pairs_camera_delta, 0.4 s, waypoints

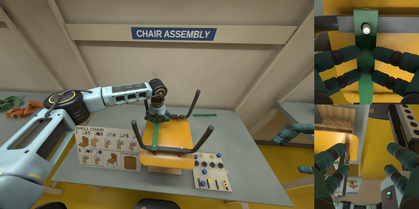R 359 129 274, -45 66 60, 7 69 -72, 55, tips 18 -36 131, 19 36 131, -19 36 131, -19 -36 131. L 1 93 591, 0 72 70, 100 6 -6, 13, tips 19 14 106, 19 -16 109, -19 -15 108, -19 14 106. Base. Camera 1503, 0 -72 -70

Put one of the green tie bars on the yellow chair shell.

R: position x=+0 y=+0 z=+0 grip=+1 index index_x=+0 index_y=+0 index_z=+0 middle middle_x=+0 middle_y=+0 middle_z=+0 ring ring_x=+0 ring_y=+0 ring_z=+0 | L: position x=-1 y=+1 z=+1 rotation rx=-0.2 ry=+0.1 rz=+0.0 grip=+20 thumb thumb_x=+0 thumb_y=+11 thumb_z=+2 index index_x=+0 index_y=-11 index_z=+1 middle middle_x=+0 middle_y=-10 middle_z=+1 ring ring_x=+0 ring_y=+10 ring_z=+3 | base forward=+0 left=+0 turn_left=+0.0
